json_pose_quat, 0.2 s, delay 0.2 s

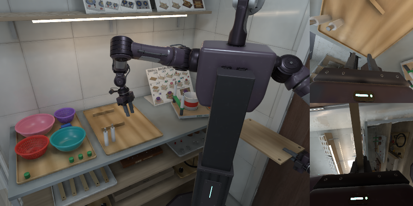R 149 -387 44, 70 71 0, 0 0 -100, 12. L 90 513 172, -5 -27 -96, 97 -23 1, 36. Base. Camera -909 110 823, 85 21 -48, 26 -97 2
{"right": {"position": [0.149, -0.387, 0.044], "rotation": [0.654, -0.654, 0.267, -0.269], "gripper": 0.012}, "left": {"position": [0.090, 0.513, 0.172], "rotation": [0.090, 0.778, 0.613, -0.103], "gripper": 0.036}, "base": [0.000, 0.000, 0.000]}

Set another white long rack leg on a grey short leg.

{"right": {"position": [0.149, -0.386, 0.046], "rotation": [0.663, -0.646, 0.264, -0.272], "gripper": 0.000}, "left": {"position": [0.020, 0.578, 0.153], "rotation": [0.111, 0.742, 0.648, -0.129]}}
